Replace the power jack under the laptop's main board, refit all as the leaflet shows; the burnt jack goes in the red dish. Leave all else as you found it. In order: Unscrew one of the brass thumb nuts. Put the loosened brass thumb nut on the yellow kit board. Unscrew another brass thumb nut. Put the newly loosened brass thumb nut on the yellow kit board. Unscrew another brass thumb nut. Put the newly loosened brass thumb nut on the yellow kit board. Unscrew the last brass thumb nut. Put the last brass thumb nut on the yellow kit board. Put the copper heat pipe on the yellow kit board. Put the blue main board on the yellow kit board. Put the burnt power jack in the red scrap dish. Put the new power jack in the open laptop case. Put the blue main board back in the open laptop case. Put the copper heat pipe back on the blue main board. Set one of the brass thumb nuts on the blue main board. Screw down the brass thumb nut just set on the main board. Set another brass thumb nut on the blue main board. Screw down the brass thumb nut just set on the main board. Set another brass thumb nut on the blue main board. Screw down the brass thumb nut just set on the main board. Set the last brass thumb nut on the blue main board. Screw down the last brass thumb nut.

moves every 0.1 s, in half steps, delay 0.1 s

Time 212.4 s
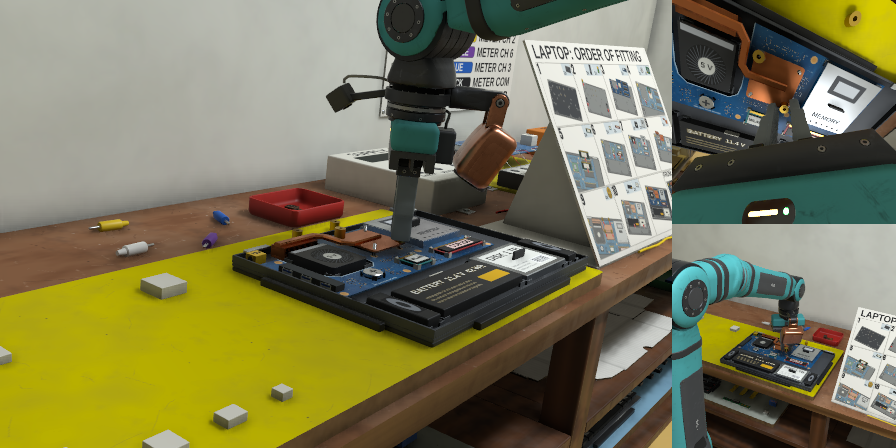C516 R525563463500600500487500599017

R502498498502366500500
R501498498502366501500
R501498498502364501500
R501498499500364500500
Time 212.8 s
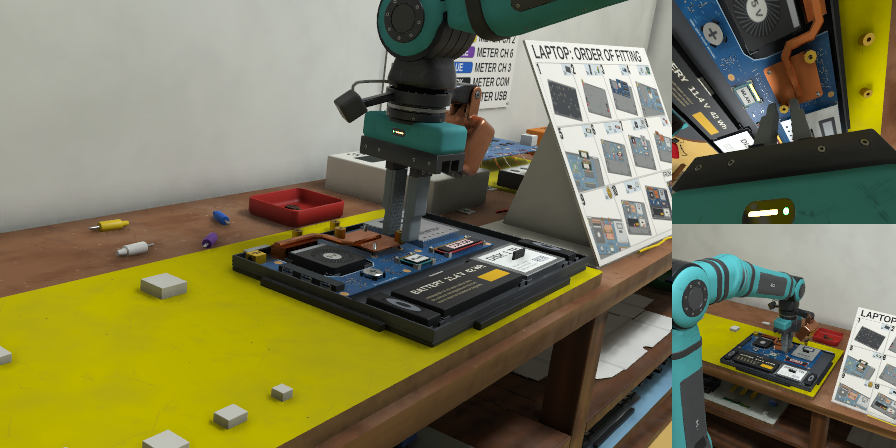C516 R525563463500600500418500557017

R502498499500364500500
R501498497500364500500
R502498498502364500500
R500498498502364500500
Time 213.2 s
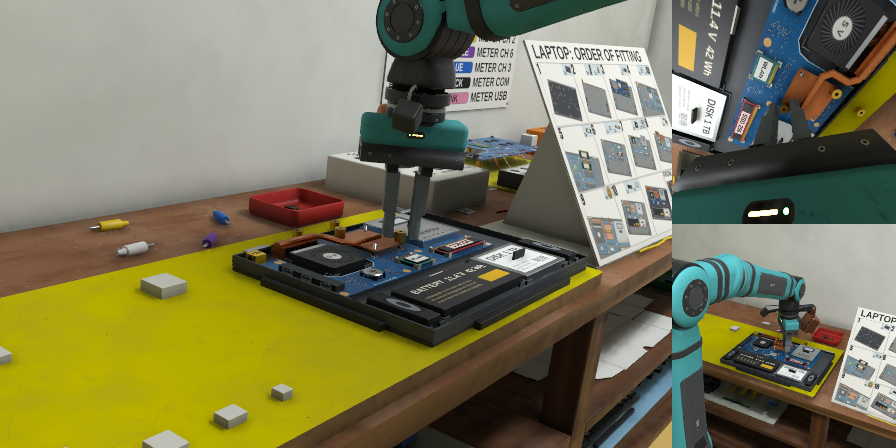C516 R525563462500600500403500477017

R500498498500364500500
R501496498500366500500
R503498500500366500500
R503498500500364500500
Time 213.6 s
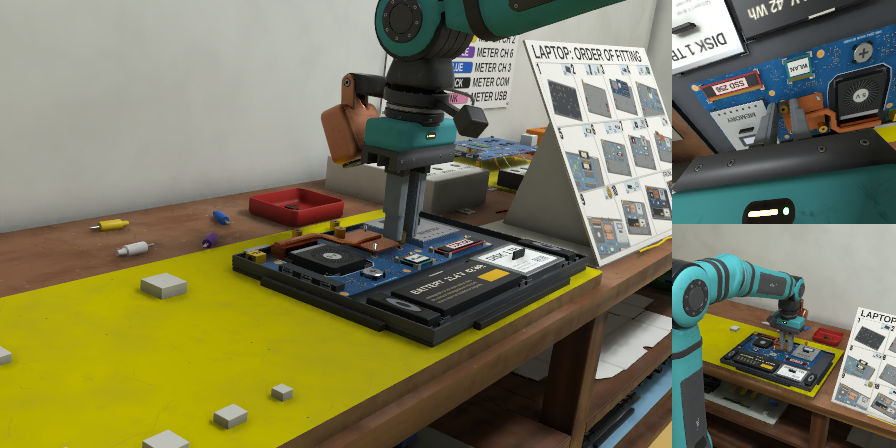C516 R525563462500600500451500413017

R502498499500364500500
R500498500500364500500
R500496498500364500500
R502498498500364500500
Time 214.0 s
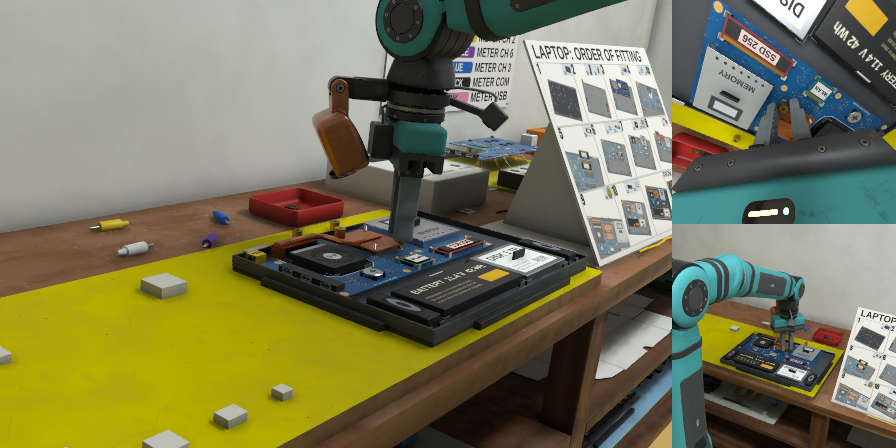C516 R525563463500600501532501405017

R503498499500364500500
R503498499500366500500
R501498499500366500500
R502498499500364500500
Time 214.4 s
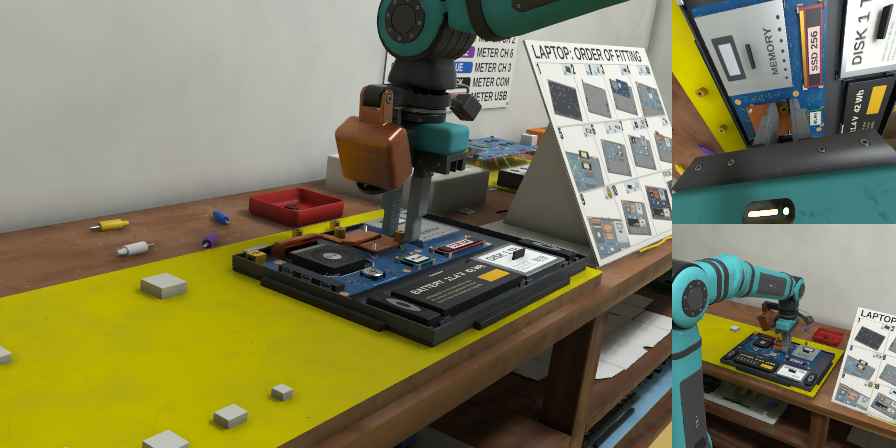C516 R525563463499600501592501460017

R499498498499364498500
R500496500500372498500
R500498498500384500500
R502498498500418500500
